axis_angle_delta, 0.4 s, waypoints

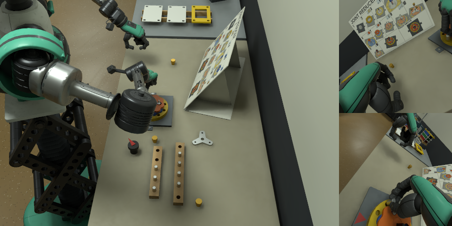R 364 21 68, 1 2 -100, 50 86 3, 2, tips 14 38 124, 24 56 125, 6 55 125, -10 43 56, -22 41 51. L 396 258 99, 1 0 -100, -94 34 -1, 11, tips 17 -28 106, 17 -66 108, 6 -44 74, -10 -40 66, -21 -39 59. Base. Camera 141 -1041 1051, 21 67 -72, 95 -30 0

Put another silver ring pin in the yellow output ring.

right position: -0.1 -0.2 -1.1; gripper: 0.0; thumb: 0.2 0.9 -0.3; index: -0.2 -0.7 -0.3; middle: 0.0 -0.3 -0.1; ring: 0.0 0.0 0.0; little: 0.0 0.0 0.0
left position: 0.0 0.0 0.0; thumb: 0.1 0.0 0.0; index: 0.0 0.0 0.0; middle: 0.0 0.0 -0.1; ring: 0.0 0.0 0.0; little: 0.0 0.0 0.0
base: 0.0 0.0 0.0
